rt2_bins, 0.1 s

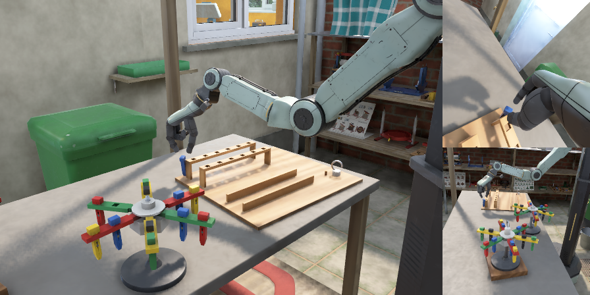R 586 515 122, 3 -1 -100, 40 91 0, 13, tips 19 34 149, 20 78 150, 8 53 90, -13 48 80. Base. Camera -681 539 582, 93 -11 -34, -13 -99 -2

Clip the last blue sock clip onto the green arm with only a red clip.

0 127 128 127 126 122 126 227 128 128 128 128 128 128 128 128 128 128 128 128 128 128 128
